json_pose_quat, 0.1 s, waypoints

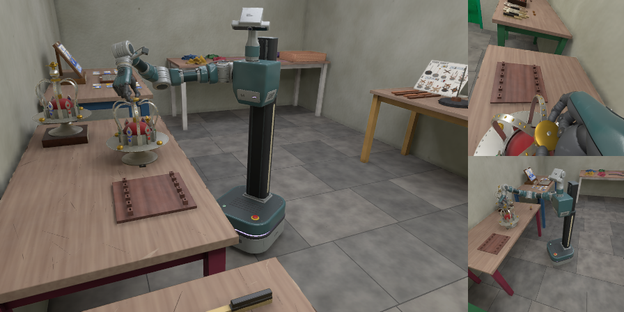R 652 -202 988, -17 25 -95, 90 44 -4, 23, tips 17 21 107, 17 73 108, 6 45 63, -10 42 56, -22 42 51. Base. Camera 1491 823 1308, -77 -49 -40, -55 84 3
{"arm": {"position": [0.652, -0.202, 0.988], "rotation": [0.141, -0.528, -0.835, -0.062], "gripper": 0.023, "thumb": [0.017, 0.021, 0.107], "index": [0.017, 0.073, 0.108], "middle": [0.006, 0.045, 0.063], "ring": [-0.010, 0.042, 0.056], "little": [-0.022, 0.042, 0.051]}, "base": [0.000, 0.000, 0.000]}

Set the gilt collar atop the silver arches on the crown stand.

{"arm": {"position": [0.651, -0.202, 0.983], "rotation": [0.144, -0.527, -0.835, -0.064], "gripper": 0.008, "thumb": [0.017, 0.030, 0.104], "index": [0.018, 0.064, 0.105], "ring": [-0.011, 0.043, 0.055], "little": [-0.021, 0.041, 0.051]}}
